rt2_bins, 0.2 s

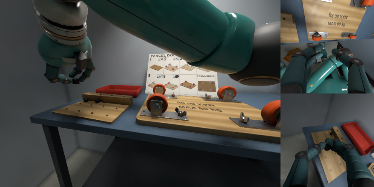R 439 241 134, 60 56 -57, 80 -49 36, 5, tips 0 -13 145, 12 3 145, -12 16 147. L 527 -15 269, -24 -27 -93, -5 -96 29, 22, tips 0 21 145, 12 -19 146, -12 -19 147. Base. Camera 190 12 158, 96 12 -25, 13 -99 0

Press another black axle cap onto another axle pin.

0 128 128 128 128 128 128 255 128 128 128 128 128 128 128 128 128 128 128 128 128 128 128 209 128 128 128 128 128 128 128 128 128 129 103 136
